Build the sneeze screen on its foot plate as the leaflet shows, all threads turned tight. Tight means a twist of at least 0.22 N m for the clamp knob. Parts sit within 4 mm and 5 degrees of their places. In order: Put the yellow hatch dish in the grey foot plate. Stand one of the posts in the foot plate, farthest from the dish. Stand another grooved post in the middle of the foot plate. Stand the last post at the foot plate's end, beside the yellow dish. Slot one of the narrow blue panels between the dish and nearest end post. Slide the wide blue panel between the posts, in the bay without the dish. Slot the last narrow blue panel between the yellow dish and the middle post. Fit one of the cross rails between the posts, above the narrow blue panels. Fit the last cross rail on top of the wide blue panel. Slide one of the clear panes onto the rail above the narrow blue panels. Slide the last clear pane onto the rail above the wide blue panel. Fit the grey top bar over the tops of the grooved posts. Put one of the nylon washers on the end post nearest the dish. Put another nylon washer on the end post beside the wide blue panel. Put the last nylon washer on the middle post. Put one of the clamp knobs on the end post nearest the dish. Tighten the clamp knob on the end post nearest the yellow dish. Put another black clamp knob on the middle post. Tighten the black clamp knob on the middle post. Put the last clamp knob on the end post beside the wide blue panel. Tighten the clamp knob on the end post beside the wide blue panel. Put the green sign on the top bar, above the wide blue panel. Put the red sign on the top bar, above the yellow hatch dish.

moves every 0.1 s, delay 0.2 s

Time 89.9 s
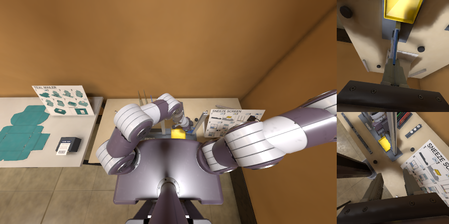C562 R592655301457587525546497589050e582547276 L547710328553585500501499600004e497597311 E500562

L499503499500500500524
hold
hold
hold
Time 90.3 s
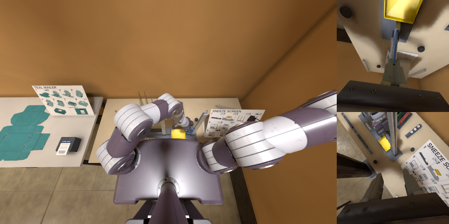C562 R592655301457587525546497589050e582547276 L547710329553585500501499600004e497597311 E500562

L498497499
L497490499
L495482499500500500506
L493476501501501501500
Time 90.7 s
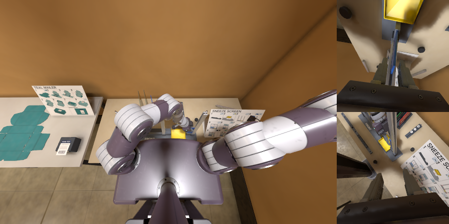C562 R592655301457587525546497589050e582547276 L546711328553585500501499600028e497598311 E500562

L491475503503502502500
L490482506507503503500
L490490510511505505500
L490497515513507507500
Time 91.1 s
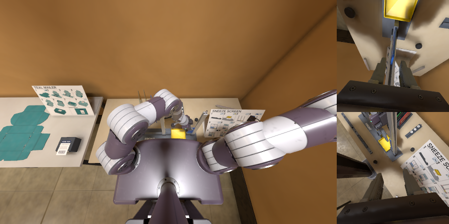C562 R592655301457587525546497589050e582547276 L544702329552585502503496600034e495589310 E500562

L490502518514508508500
L488503519514509509500
L486502520513510509500
L482502520512510511500
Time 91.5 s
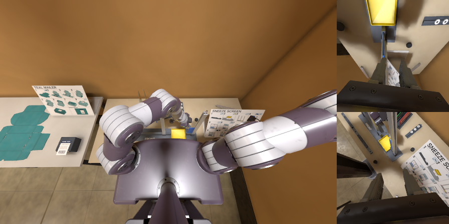C562 R592655301457587525546497589050e582547276 L540700335545589513513479597034e492587307 E500562

L479502520511510512500
L477501521510510512500
L475500523509511512500
L474498524508511513500
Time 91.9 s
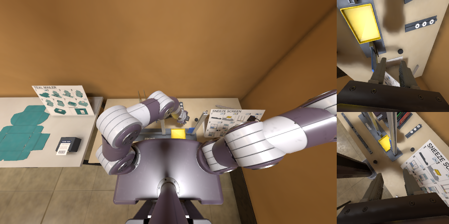C562 R592655301457587525546497589050e582547276 L533701344533591523532466588034e490588307 E500562

L472498524507511513500
L470498525506511514500
L467498526505512514500
L463498528503512513500
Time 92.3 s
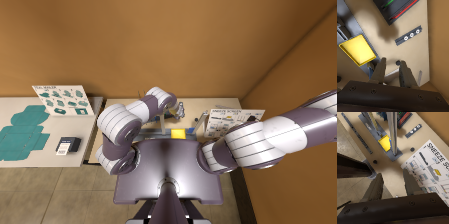C562 R592655301457587525546497589050e582547276 L523701354522593530551463578034e488587311 E500562

L460499528502512513500
L456500529501513513500
L454500529501514511500
L453500529500513510500
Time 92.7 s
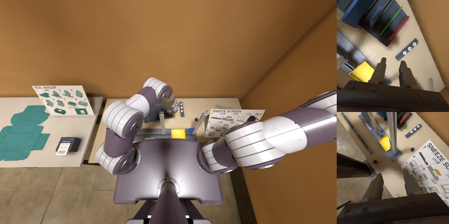C562 R592655301457587525546497589050e582547276 L506701367507594533573473563034e485585322 E500562

L453500529500513510500
L453501529500513510500
L455501529500513509500
L458501528500512508500
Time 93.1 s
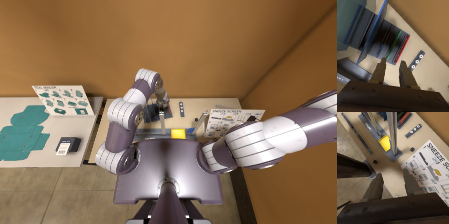C562 R592655301457587525546497589050e582547276 L486701381498595532588486546034e476584334 E500562

L462501526500511508500
L471500520501509506500
L479499515501506504500
L489499508500503502500
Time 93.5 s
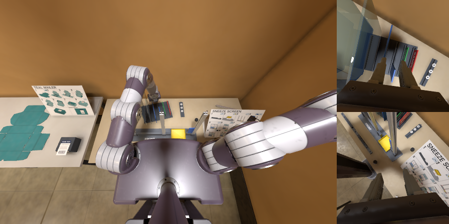C562 R593655301457587525546497589050e582547275 L468702392492594532596499529034e466587341 E500562

hold
hold
hold
hold
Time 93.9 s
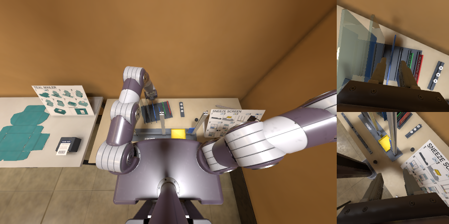C562 R593655301457587525546497589050e582547275 L462702397490594532597502523034e462589342 E500562

hold
L499508500501500500500
L498519501
L497528503501500500500
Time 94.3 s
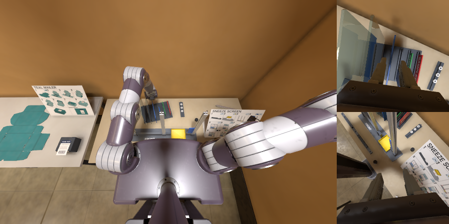C562 R593655301457587525546497589050e582547275 L462702397490594533597502523034e462589342 E500562

L497532504
L497531505
L497527505501500500500
L498519503
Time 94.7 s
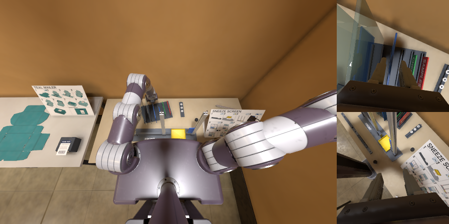C562 R593655301457587525546497589050e582547275 L462715398490594533597502523034e462600344 E500562

L498512502
L499505501
hold
hold
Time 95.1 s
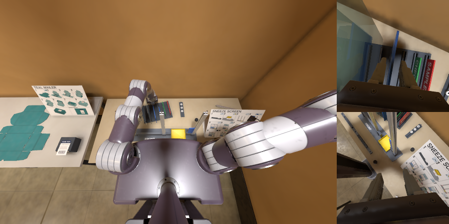C562 R593655301457587525546497589050e582547275 L461723400490594534597502523034e462610344 E500562

L499499499500500500466
hold
L499500499
hold
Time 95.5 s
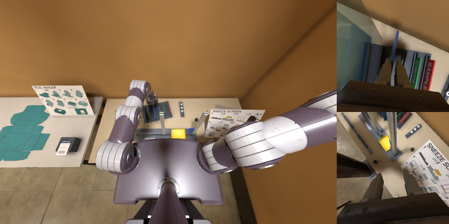C562 R593655301457587525546497589050e582547275 L461723400490594534597502523004e462610344 E500562

hold
hold
L499491499
L499481499
L500470499
